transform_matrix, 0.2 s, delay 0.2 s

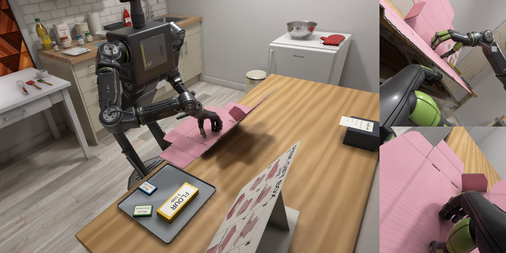R 460 -63 858, 16 0 -99, 11 99 2, 48, tips 14 14 124, 20 76 125, 4 78 125, -13 78 121, -28 80 109. L 242 25 804, -7 -100 4, -98 6 -18, 96, tips 15 12 123, 21 -106 124, 4 -106 126, -12 -107 122, -27 -101 104. Base. Camera 1023 -828 1519, -56 62 -55, 78 63 -7
right matrix: -0.982 0.109 0.156 0.460 0.110 0.994 -0.001 -0.063 -0.155 0.016 -0.988 0.858; gripper: 0.048; thumb: 0.014 0.014 0.124; index: 0.020 0.076 0.125; middle: 0.004 0.078 0.125; ring: -0.013 0.078 0.121; little: -0.028 0.080 0.109
left matrix: -0.177 -0.982 -0.069 0.242 0.055 0.060 -0.997 0.025 0.983 -0.180 0.043 0.804; gripper: 0.096; thumb: 0.015 0.012 0.123; index: 0.021 -0.106 0.124; middle: 0.004 -0.106 0.126; ring: -0.012 -0.107 0.122; little: -0.027 -0.101 0.104
base: 0.000 0.000 0.000

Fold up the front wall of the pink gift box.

right matrix: -0.983 0.110 0.148 0.459 0.110 0.994 -0.007 -0.066 -0.148 0.009 -0.989 0.847; gripper: 0.046; thumb: 0.016 0.018 0.124; index: 0.022 0.079 0.126; middle: 0.004 0.077 0.125
left matrix: -0.174 -0.982 -0.069 0.244 0.055 0.060 -0.997 0.026 0.983 -0.178 0.043 0.804; middle: 0.005 -0.106 0.125; little: -0.028 -0.104 0.102
